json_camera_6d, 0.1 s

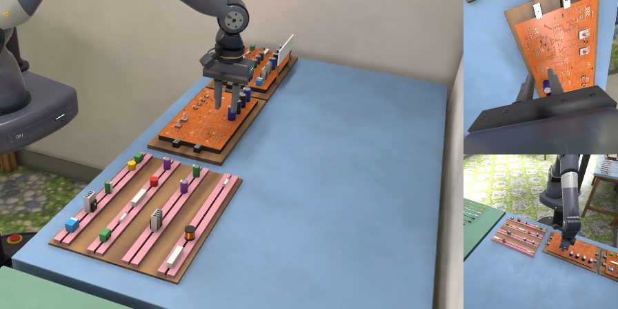R -14 -119 1372, -7 85 52, -94 -23 25, 30. Base. Camera 696, 6 -85 -52
{"arm": {"position": [-0.014, -0.119, 1.372], "rotation": [-0.330, 0.470, -0.818, -0.942, -0.225, 0.251], "gripper": 0.030}, "base": [0.000, 0.000, 0.000]}

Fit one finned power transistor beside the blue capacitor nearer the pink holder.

{"arm": {"position": [-0.030, -0.095, 1.327], "rotation": [-0.330, 0.469, -0.820, -0.942, -0.226, 0.250], "gripper": 0.030}, "base": [0.000, 0.000, 0.000]}
